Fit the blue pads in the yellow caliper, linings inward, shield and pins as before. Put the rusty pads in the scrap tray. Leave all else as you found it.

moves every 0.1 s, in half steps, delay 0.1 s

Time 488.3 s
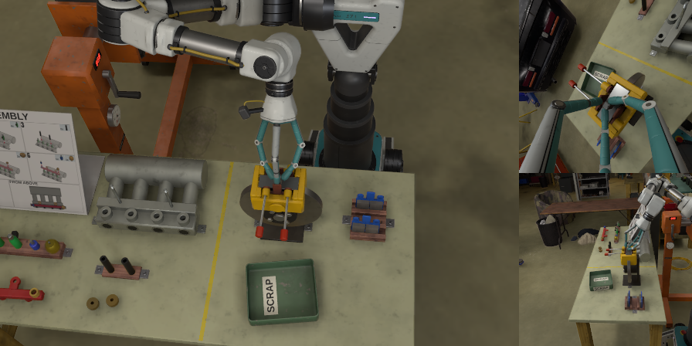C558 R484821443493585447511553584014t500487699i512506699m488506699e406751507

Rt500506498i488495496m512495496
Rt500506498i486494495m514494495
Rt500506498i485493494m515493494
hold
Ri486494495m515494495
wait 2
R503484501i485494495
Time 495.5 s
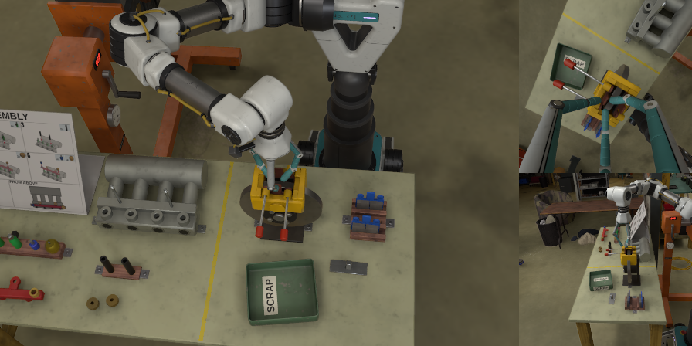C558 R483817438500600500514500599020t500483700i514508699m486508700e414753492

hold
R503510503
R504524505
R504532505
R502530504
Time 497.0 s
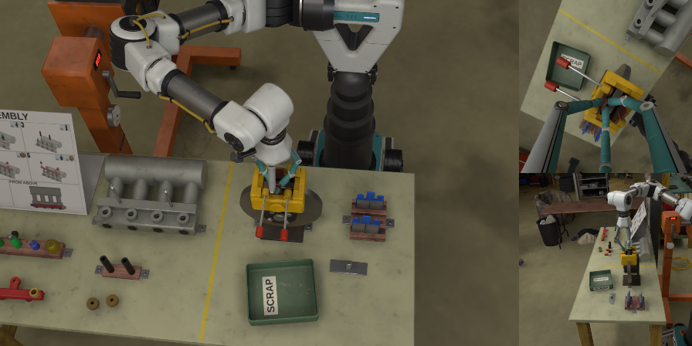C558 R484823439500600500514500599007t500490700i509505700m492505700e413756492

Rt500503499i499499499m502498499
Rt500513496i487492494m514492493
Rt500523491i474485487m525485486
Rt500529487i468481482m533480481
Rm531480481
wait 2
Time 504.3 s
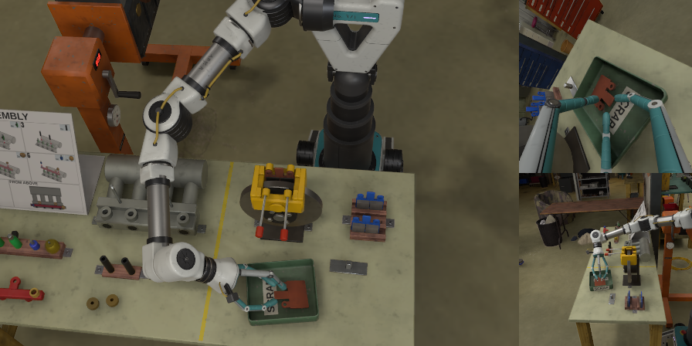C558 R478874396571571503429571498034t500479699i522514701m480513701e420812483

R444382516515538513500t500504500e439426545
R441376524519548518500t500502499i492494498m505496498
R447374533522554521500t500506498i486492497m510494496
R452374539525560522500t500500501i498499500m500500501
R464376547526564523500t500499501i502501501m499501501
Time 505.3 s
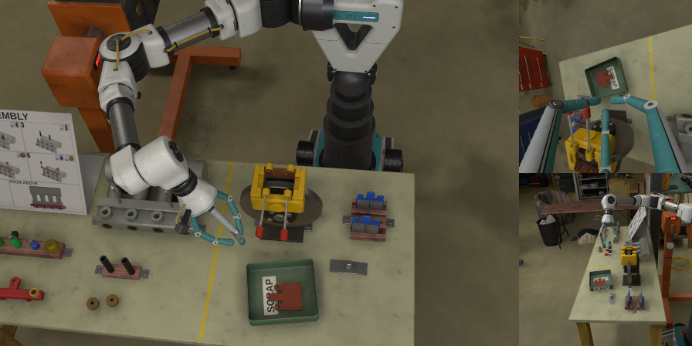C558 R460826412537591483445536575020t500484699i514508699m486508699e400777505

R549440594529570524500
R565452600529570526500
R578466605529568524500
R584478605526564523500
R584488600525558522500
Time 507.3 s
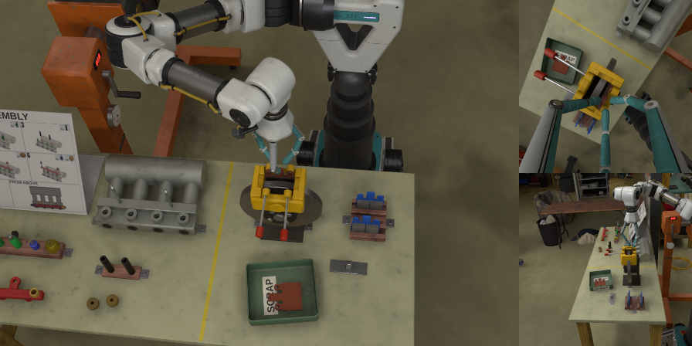C558 R485817450500600500514500599020t500484699i514508699m486508699e410757495

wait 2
R503510501
R503522503
R503530503
R503528503
R503520503
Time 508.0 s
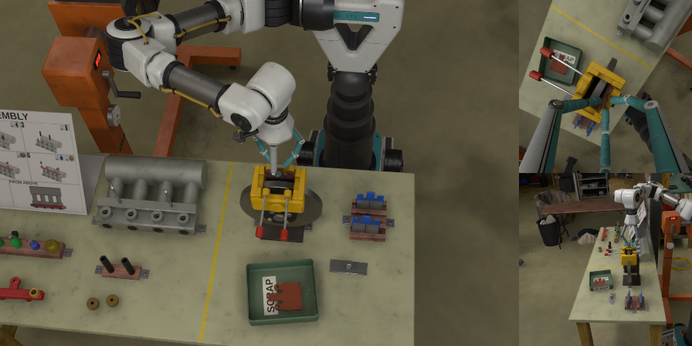C558 R485821450500600500514500599020t500484699i514508699m486508699e410759494

hold
R503502501
Rt500502500i498498500m502499500
Rt500504500i496497500m504498500
Rt500504500i496497500
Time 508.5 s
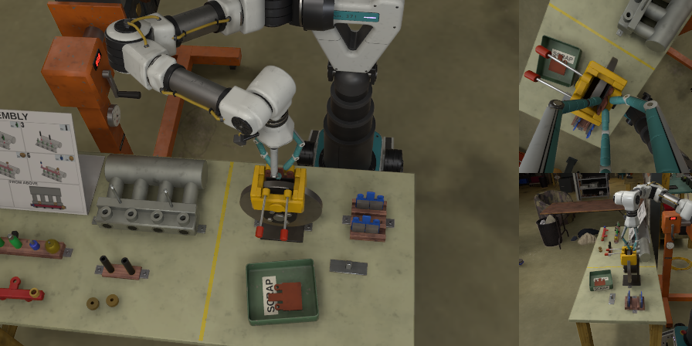C558 R485823450500600500514500599017t500485699i513507700m487507699e410760494

Rt500504500i496498500m504498500
Rt500504500i495497500m504497500
Rt500504500i495497500m500499500
Rt500504500i500500499
Rt500509496i488493494m513492494
Rt500518492i476485487m526485487
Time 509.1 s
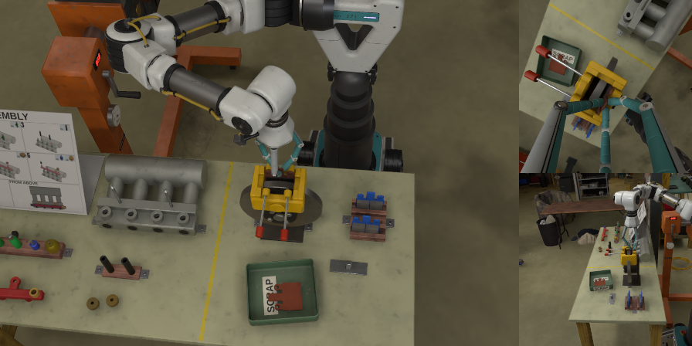C558 R485823450500600500514500599009t500491700i509505700m490506700e410760494

Rt500525488i467480482m535479481
Rt500525488i471480483m528481484
hold
Rm526481485
Ri472480484
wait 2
Ri473479484m526480485
hold
R503494501
hold
Rm525479485
R503494501500500500500
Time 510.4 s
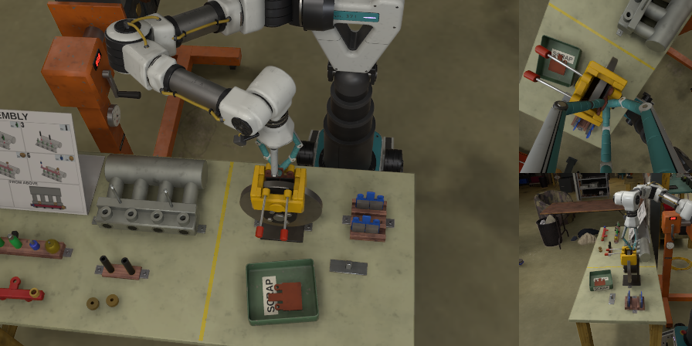C558 R485823450500600500514500599000t500492698i504504698m496504698e410760494

Ri474478484
hold
hold
R503484501m524479485
R503470501
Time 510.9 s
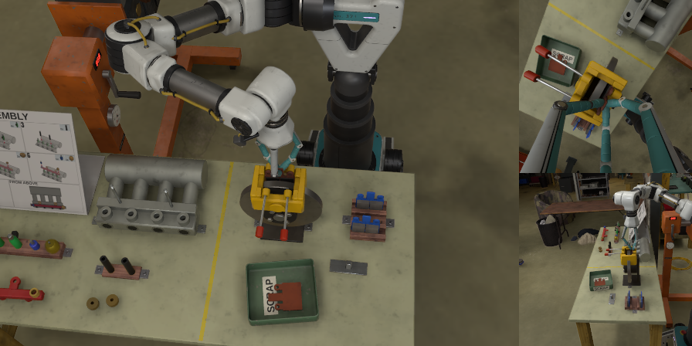C558 R485823449500600500514500599000t500492698i504503698m496504698e410760494

R504448500
R504430500i475478484m524479485
R503412501
R503408501e510464507
R498416495497496499500i476478485m523479486e503470512
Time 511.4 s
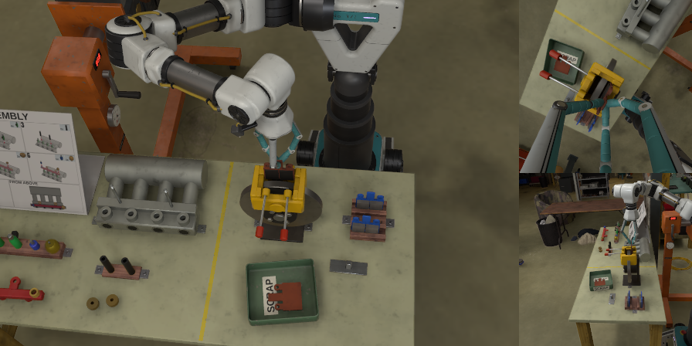C558 R485812449500600500514500599000t500491698i504503698m496503698e411756494

R490432483497490497500e498480514
R470456458492480493500
R452480432489468490500
R436492412483460486500
R427498401480454485500t500527488i477478485m522479486
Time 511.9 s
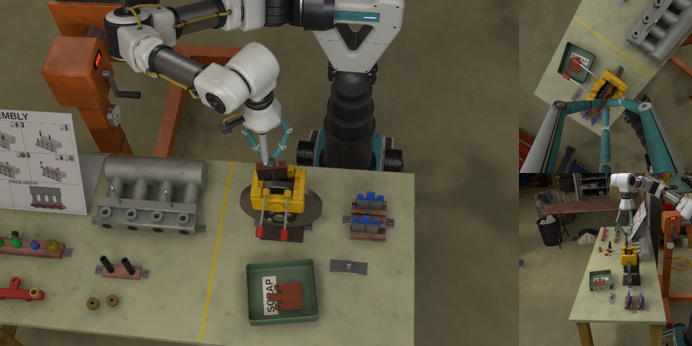C558 R480801441505600496501504600000t500491698i504502698m496502698e411753497

R424498394479452483500
R423498392479450483500
R425504391477448482500e489536500
R427510392476444480500m521479487
R435526395473440479500
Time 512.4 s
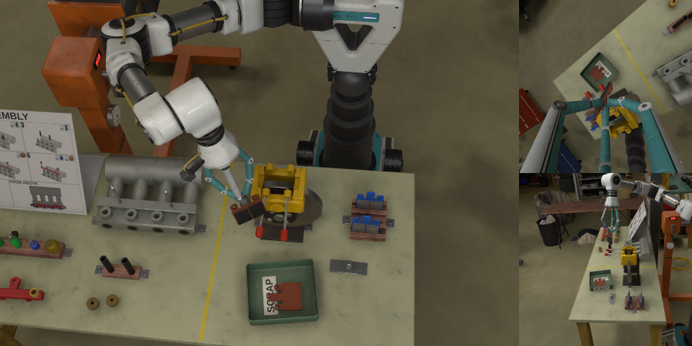C558 R465801417522597487467520592000t500491698i504502698m496502698e406762498

R449546400470436478500
R470570415470434476500
R491588432470434476500t500528487i478478486m520479487
R514604452471434476500
R531614471472438477500
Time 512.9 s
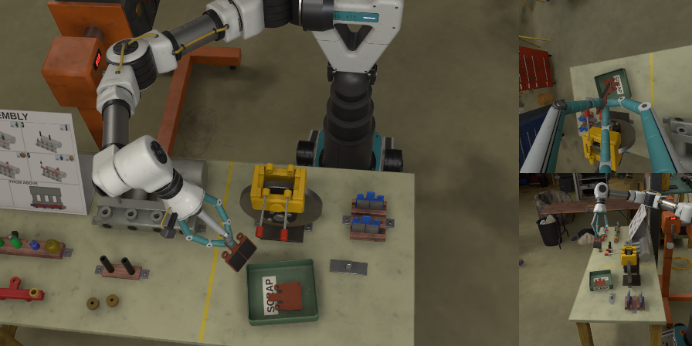C558 R458814398546588485436544562000t500491698i504502698m496502698e407774493

R544620485473444479500
R553622496476448480500
R557620501478450481500
R557620501479450483500i479477486m519478487e530576473
R553610500480454485500e535568471
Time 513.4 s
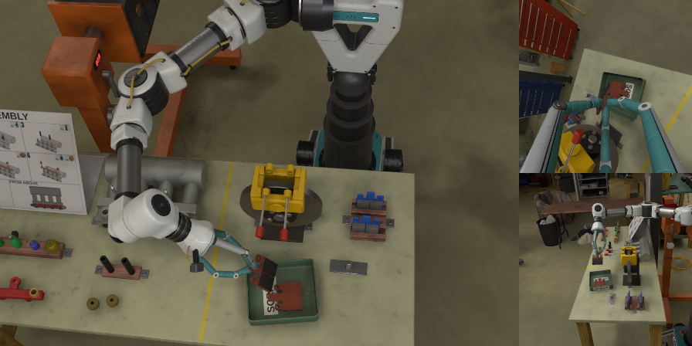C558 R468840395563577493426563524000t500491698i504502698m496502698e410792489

R548596500482460484500e537560470
R538572502486470489500
R526550504490480492500i480477487m518478488
R514526502
hold
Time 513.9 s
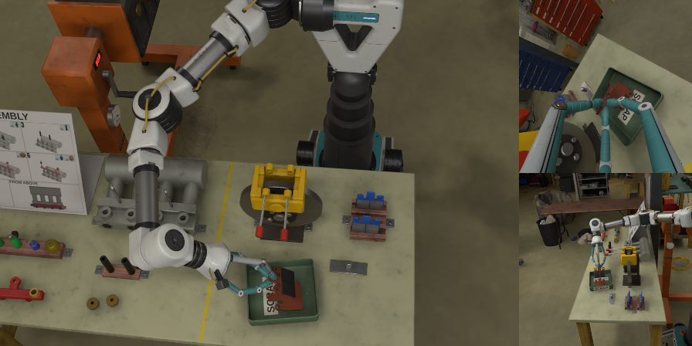C558 R477857395570571502429571499000t500491698i504502698m496502698e416804484

R505500502500498500500
hold
hold
Ri481477487m517478489
R505502502t500525489i486480490m511481491
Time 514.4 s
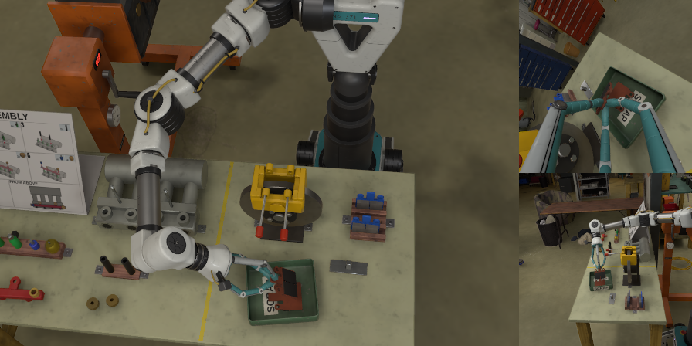C558 R477858396571571503429571498000t500491698i504502698m496502698e417805483

R516512502t500521491i489483492m509484493
R530524504t500519493i491485494m507486495
R541534503t500518493i492487495m506488496
R544542504t500517494i493488496m505489497
R541546503t500516494i494489496m505490497
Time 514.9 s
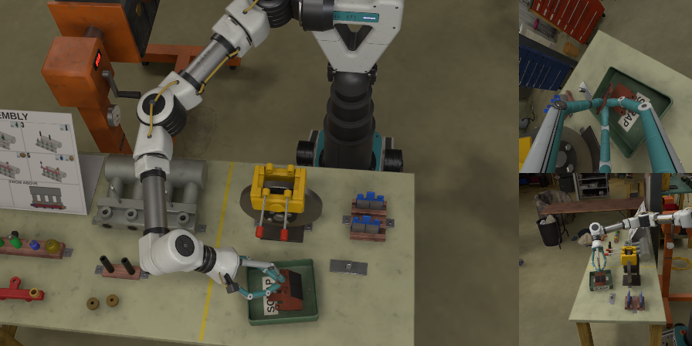C558 R482863396571571503429571498001t500490698i505502698m495502698e418807483

R528544503t500508497i497494498m503495498
R508542503t500500499i500499500m501500500
R490538502t500499500i501500500m499500500
R481538502t500499500i501500500m499500500
R484536503
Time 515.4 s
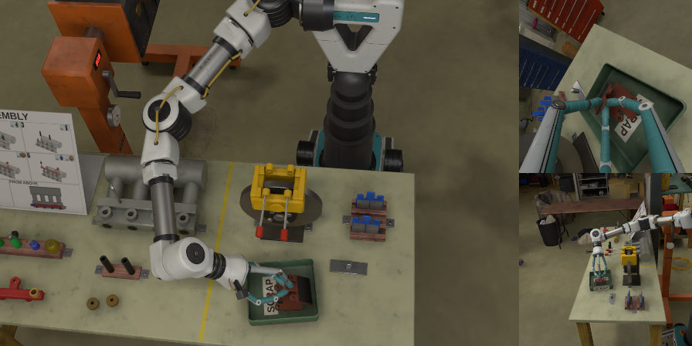C558 R484872396571571503429571498005t500488699i506503699m494503699e420812483

R490532502i501500500m499500500
R495522502t500493500i509505500m491505500
Rt500488500i514508500m486507500
Ri514508500m487507500
Rt500498501i509505500m495503501
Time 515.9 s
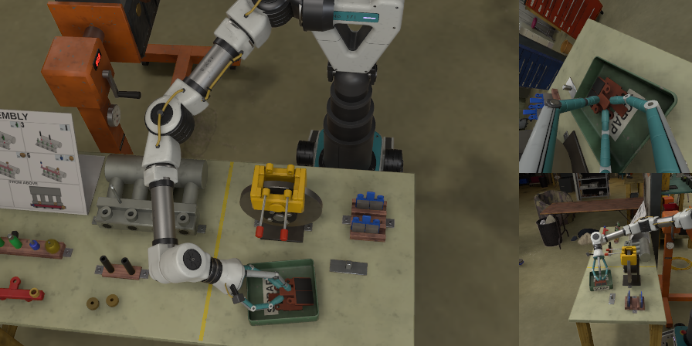C558 R482878396571570503430571498026t500478699i516508699m484508699e421814483

Rt500503501i506505501m498502501
Rm499502501
hold
Ri502504502
R496496502
R489488500i501504502m500503501
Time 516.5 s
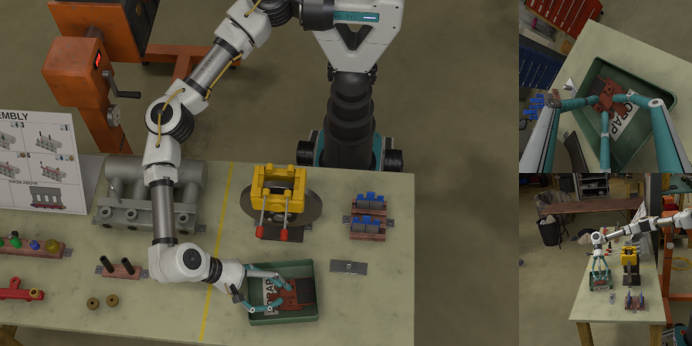C558 R482878396571571502430571498030t500479700i520510699m481510699e421814483

R480466500
R475436498t500501500i501504501m500501501
R478404490498498505500t500504500i495496500m504496500
R486380478498496510500i495495499m505496499
R498366470496492515500i494495499
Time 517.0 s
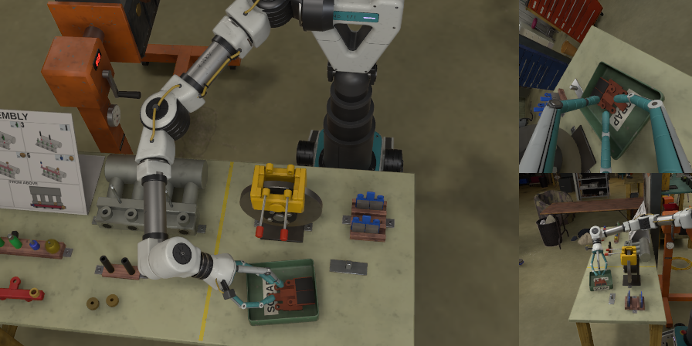C558 R478867395570572502429570497028t500482700i519512700m483510700e419810483

R508360470497492519500t500504499i495497498m504497498
R518358477496492521500t500501500i498499500m500499500
R529358487497492523500i499499500
R542362501495490524500t500498500m499501501e524408471
R558368518495490524500e520408480
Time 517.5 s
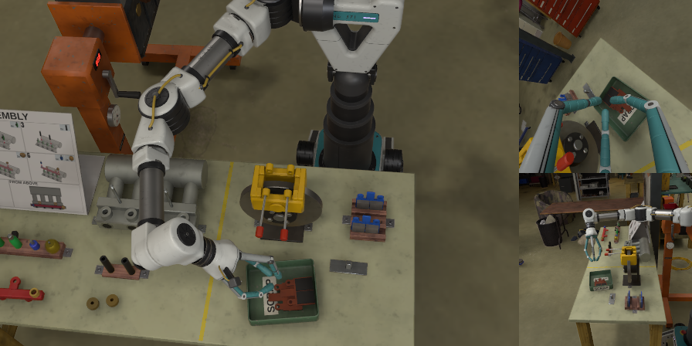C558 R479838389559581504420559491019t500484700i514508699m486508699e423793475

R575386536495490524500e515422489
R591404556495490524500
R600430571495490522500
R605450582496492520500
R607472592497494517500
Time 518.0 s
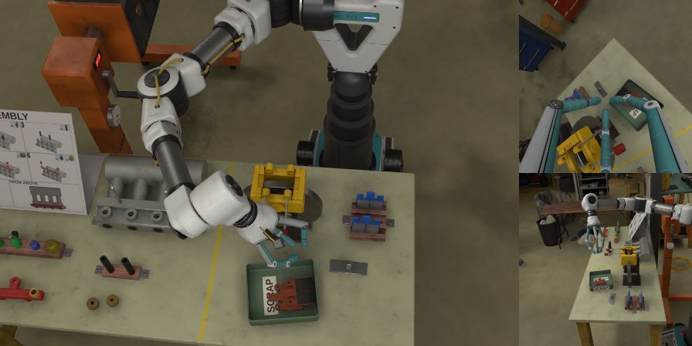C558 R495818399544590505412544483020t500483699i514508699m486508699e426776473

R606486595497494517500
R607502597498492516500
R605514597498492516500e522482486
R604532596497492519500e530484480
R600548591496492520500e541486473
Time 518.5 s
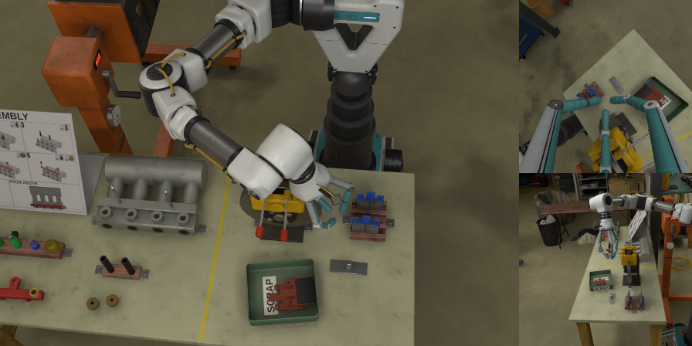C558 R517818418532595504408532478020t500483699i514508699m486508699e428771472

R592566583495490522500e546490471
R584584574495490524500
R569602561495490524500
R557616549495490524500
R540620535497490523500
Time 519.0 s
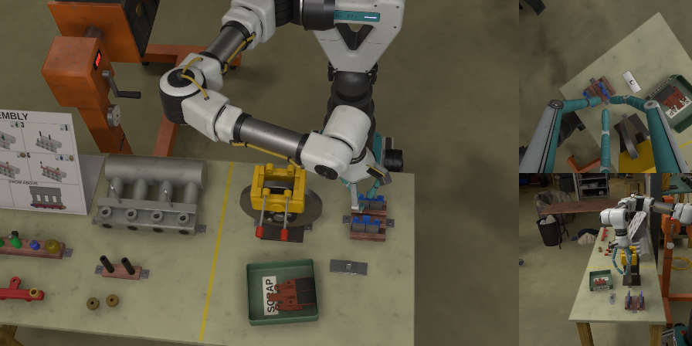C558 R533835434514599502406514470020t500483699i514508699m486508699e439768465

R528614523496490521500
R517596514497492517500
R510572508497494512500
R504542505
hold
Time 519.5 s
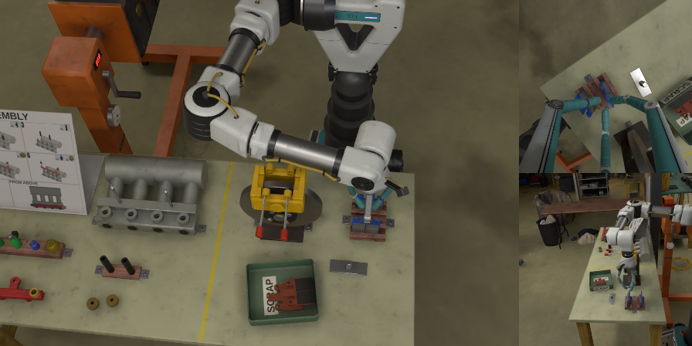C558 R537856438501600500406501465020t500483699i514508699m486508699e450775459

hold
R503500501
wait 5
R501500502
hold
hold
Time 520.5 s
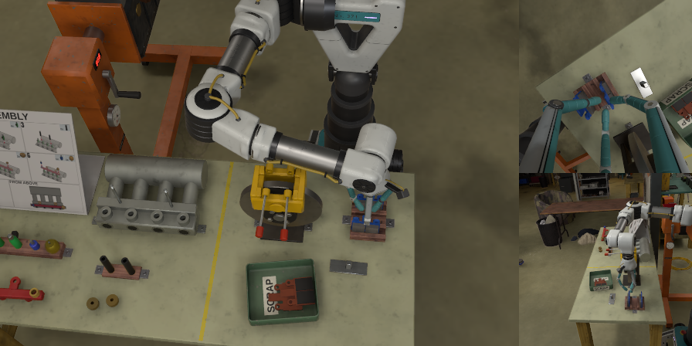C558 R537858438501600500407501464020t500483699i514508699m486508699e451776458

hold
R503512501
R503524501500502500500
R503534501
R503532501
R501522502
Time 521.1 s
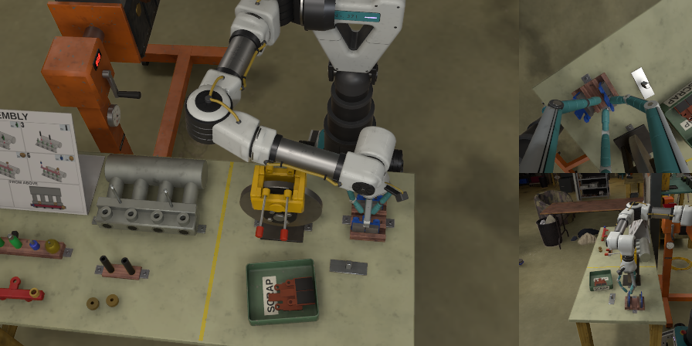C558 R537861437501600500406501465020t500483699i514508699m486508699e451778458

hold
hold
R503500501t500502500i498499500m502499500
Rt500504500i496498500m504497500
Rt500504500i496498500m504497500
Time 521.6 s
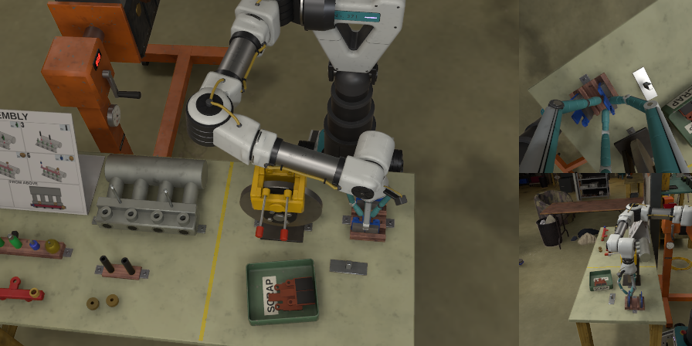C558 R537865437501600500406501465018t500485699i513508699m487508699e451780458

Rt500504500i496498500m504497500
Rt500504500i496498500m504498500
Rt500504500i496498500m505498500
Rt500505500i500499500m505498500
Rt500499500m506497500
Rt500501500i497498499m503499499
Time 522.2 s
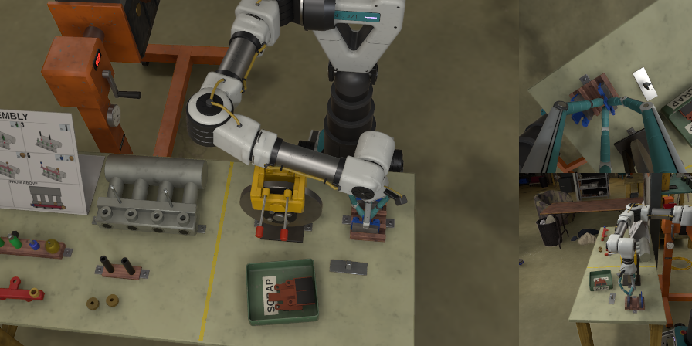C558 R537865437501600500406501465006t500491700i509505700m492504700e451780458

Rt500506498i490495497m508496496
Rt500512496i484491494m514493493
Rt500514494i481489491m518491491
hold
hold
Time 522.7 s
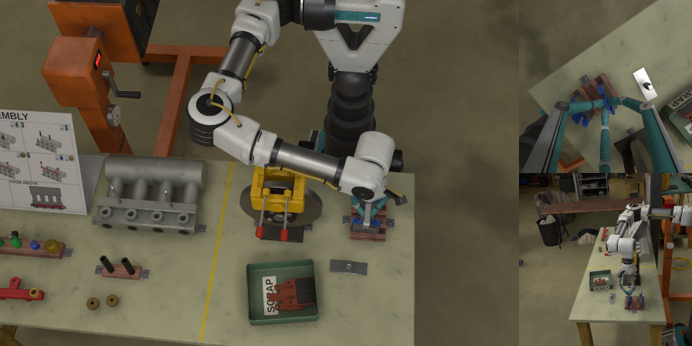C558 R537865437501600500406501465001t500494698i508504700m495502699e451780458

hold
R502482504
R503466501498502501500
R503446501498508501500
R503434501501518502500e497462503
R501424502501536502500e498454505
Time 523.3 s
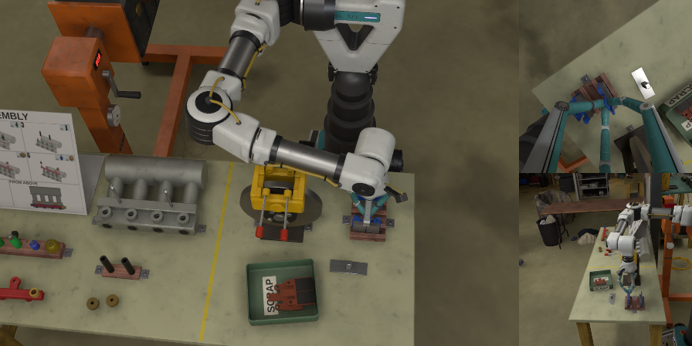C558 R537860437500600500406500466001t500494698i508504699m495502699e451778458

R501414502501554502500e499448507
R499406503500568500500
R499404503500574500500
R495404502500578500500
R490406502500580500500
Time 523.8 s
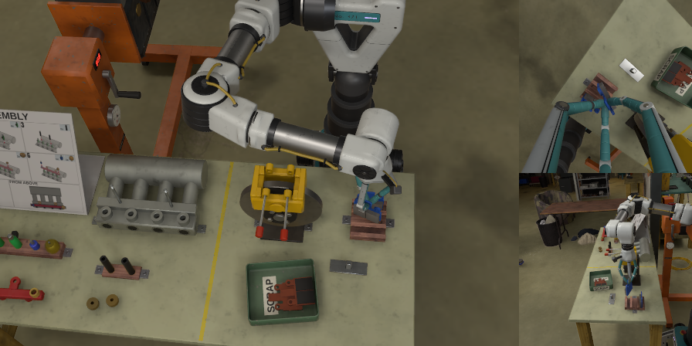C558 R536843437500600500400500504001t500494698i508504699m495502699e451767460

R486410502501580502500
R481416502501580502500
R478420501500580500500
R477424502500582500500e477450528
R470428502500582500500
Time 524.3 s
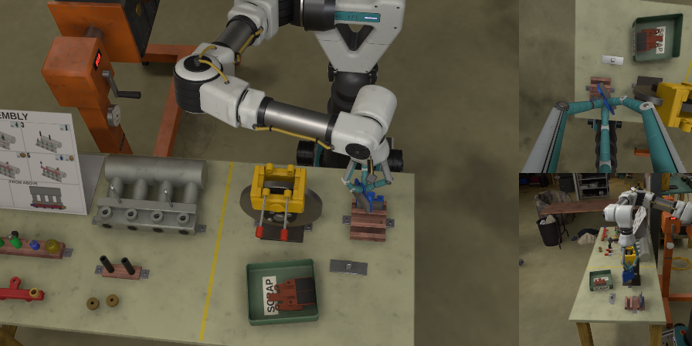C558 R533825437500600500419500559001t500494698i508504699m495502699e448756464

R466434502501580502500
R462440504501580502500
R459444501499580503500
R453448503499580503500
R449452503501580502500
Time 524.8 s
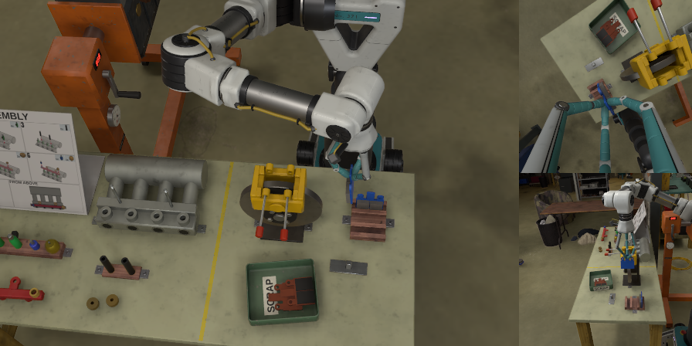C558 R525811437500600500466500594001t500494698i508504699m495502699e443747470

R444458503500580500500e458472543
R442464502500580500500
R436468505498580501500
R434474504501580502500
R426480502501580502500
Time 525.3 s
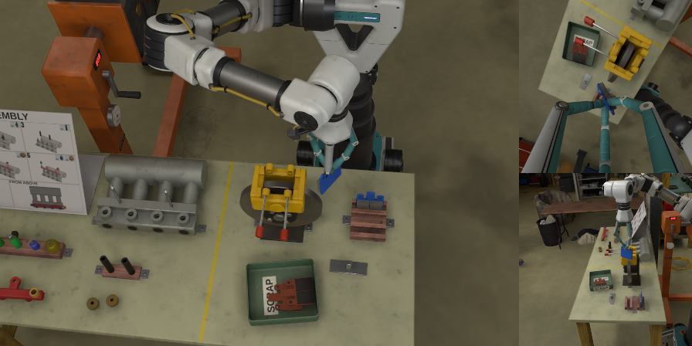C558 R513803438500600500525500597001t500494698i508504699m495502699e435741479

R422484502501580502500
R416490503498580501500
R414496504498580501500
R417502505500574500500e447506552
R425508503501564502500e453508547
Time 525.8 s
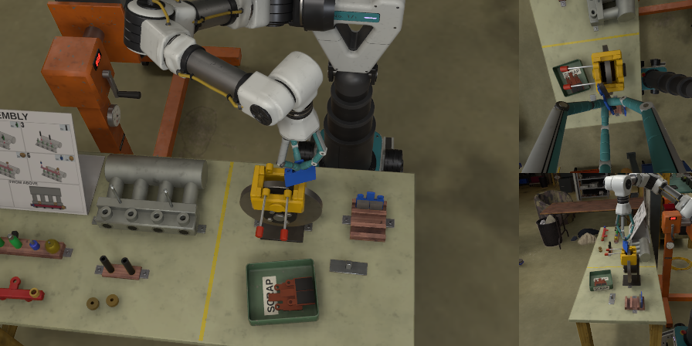C558 R495801438500600500575500566001t500494698i508504699m495502699e424740489

R444516503501546502500e464510536
R466520502501530502500
R487516501
hold
hold
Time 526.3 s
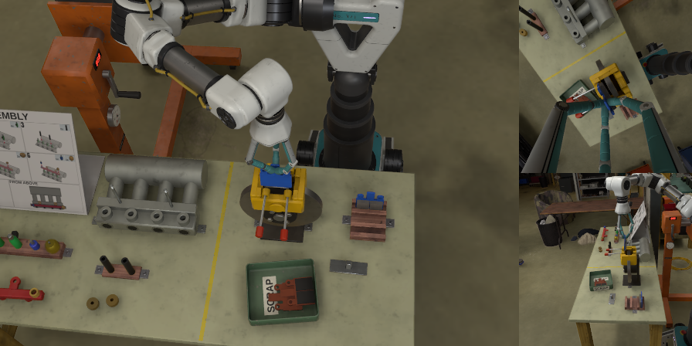C558 R483804438500600501592500539001t500494698i508504699m495502699e417741495

hold
hold
R504506498507500501500
R505514496516498502500
R506520495517498503500
